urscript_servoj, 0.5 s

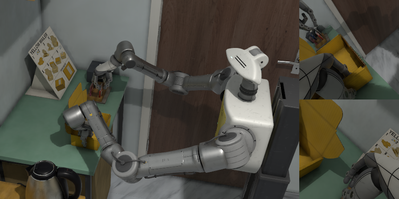R joints 37 42 -10 103 44 -90 16, 700 -355 130, -1 0 -100, 98 21 -1, 10, tips 17 39 133, 25 66 134, 7 65 134, -11 43 70. L joints 64 16 -45 68 77 -80 -43, 695 -40 28, 0 11 -99, 9 99 11, 5, tips 17 -40 133, 26 -62 135, 7 -61 133, -11 -47 60. Torso joints 618. Base. Camera 273 1370 1347, 9 -81 -58, -98 -16 8
servoj([0.6390, 0.7279, -0.1813, 1.7909, 0.7711, -1.5696, 0.2876]) # right
rq_move(230) # right
set_thumb([0.017, 0.039, 0.133]) # right
set_index([0.025, 0.066, 0.134]) # right
set_middle([0.007, 0.065, 0.134]) # right
set_ring([-0.011, 0.043, 0.070]) # right
servoj([1.1123, 0.2759, -0.7881, 1.1853, 1.3468, -1.3892, -0.7585]) # left
rq_move(243) # left
set_thumb([0.017, -0.040, 0.133]) # left
set_index([0.026, -0.062, 0.135]) # left
set_middle([0.007, -0.061, 0.133]) # left
set_ring([-0.011, -0.047, 0.060]) # left
set_torso([0.618])
set_base([0.000, 0.000, 0.0000])

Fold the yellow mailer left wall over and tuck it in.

servoj([0.6386, 0.7509, -0.1554, 1.6335, 0.6767, -1.4941, 0.3423]) # right
rq_move(203) # right
set_thumb([0.016, 0.032, 0.134]) # right
set_index([0.026, 0.069, 0.135]) # right
set_middle([0.007, 0.069, 0.135]) # right
set_ring([-0.011, 0.043, 0.072]) # right
servoj([1.1187, 0.2661, -0.7895, 1.1491, 1.3465, -1.3808, -0.7803]) # left
rq_move(255) # left
set_thumb([0.018, -0.053, 0.129]) # left
set_index([0.024, -0.055, 0.132]) # left
set_middle([0.007, -0.057, 0.132]) # left
set_ring([-0.011, -0.047, 0.061]) # left
set_base([0.000, 0.000, 0.0003])
